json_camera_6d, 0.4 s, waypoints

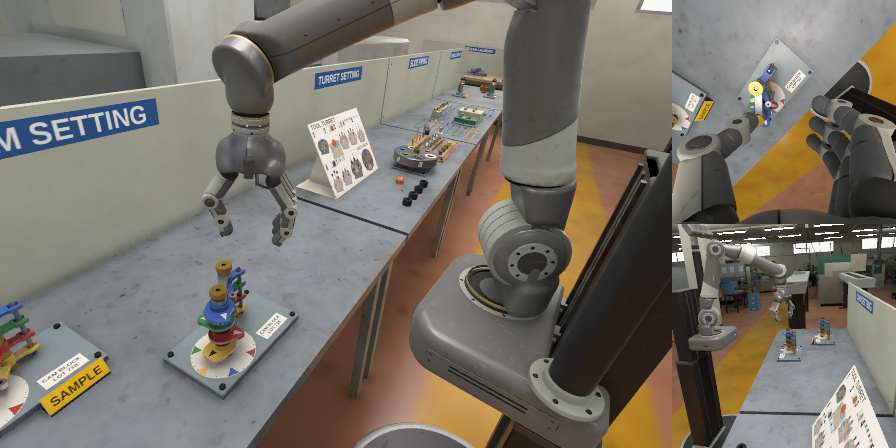R -153 3 670, -10 86 50, 99 2 16, 70, tips 0 -47 176, 30 45 178, 0 46 178, -30 46 178. Base. Camera 1482, 9 -86 -50
{"arm": {"position": [-0.153, 0.003, 0.670], "rotation": [-0.123, -0.507, 0.853, 0.988, 0.022, 0.156], "gripper": 0.070, "thumb": [0.000, -0.047, 0.176], "index": [0.030, 0.045, 0.178], "middle": [0.000, 0.046, 0.178], "ring": [-0.030, 0.046, 0.178]}, "base": [0.000, 0.000, 0.000]}

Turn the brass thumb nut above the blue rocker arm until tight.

{"arm": {"position": [-0.148, 0.000, 0.668], "rotation": [-0.124, -0.505, 0.854, 0.988, 0.015, 0.152], "gripper": 0.071, "thumb": [0.000, -0.048, 0.176], "index": [0.030, 0.045, 0.178], "middle": [0.000, 0.045, 0.178], "ring": [-0.030, 0.045, 0.179]}, "base": [0.000, 0.000, 0.000]}
